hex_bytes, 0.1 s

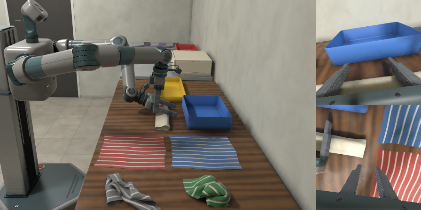R 4 548 1317, -9 100 0, 0 0 -100, 40. L 106 645 1532, 94 34 0, 0 0 -100, 110. Base. Camera 676, 1 37 93, 100 -2 0

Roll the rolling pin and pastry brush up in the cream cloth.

800800800800800800B05800800800800800800238800800800
